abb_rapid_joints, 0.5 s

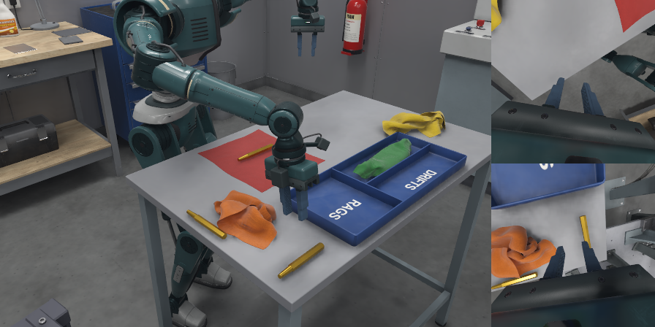R joints 87 56 -104 62 -88 67 -59, 561 -482 97, 15 -6 -99, 90 -41 16, 33. L joints 102 64 -94 124 -82 92 -13, 372 251 233, 1 0 -100, -96 -30 -1, 34. Torso joints 468. Base. Camera 774 -1250 665, -34 80 -49, 92 38 -2
T_ROB_R: MoveAbsJ [87.2,55.9,-104.2,61.6,-88.2,66.6,-58.8], vmax, fine, tool0;
T_ROB_R: g_MoveTo 33.4;
T_ROB_L: MoveAbsJ [101.9,64.2,-94.0,123.5,-82.5,92.3,-13.5], vmax, fine, tool0;
T_ROB_L: g_MoveTo 34.1;
Set_torso [468.3];
Set_base [0.0,0.0,0.0];

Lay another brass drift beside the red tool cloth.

T_ROB_R: MoveAbsJ [78.0,45.8,-101.0,37.4,-82.3,60.6,-73.5], vmax, fine, tool0;
Set_base [0.0,0.1,0.0];
